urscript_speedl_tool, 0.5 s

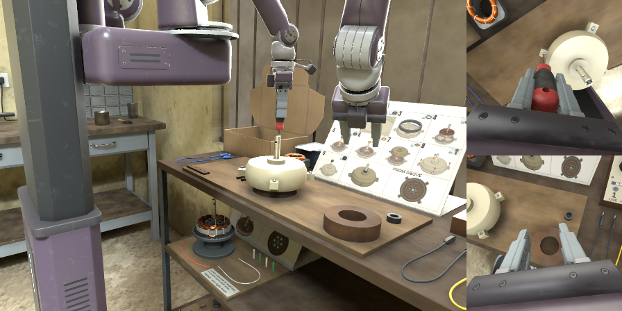R 268 132 703, 31 76 57, 89 -2 -46, 46. L 147 125 1053, -1 100 0, -4 0 -100, 32. Base. Camera 352, 0 24 97, 100 -1 0

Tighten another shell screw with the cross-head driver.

speedl(in_tool([0.000, 0.000, 0.001, 0.00, 0.00, 0.00]), a=5) # right
rq_move(130) # right
speedl(in_tool([-0.004, 0.004, 0.001, 0.01, -0.02, 2.21]), a=5) # left
rq_move(194) # left
set_base([0.000, 0.000, 0.000])
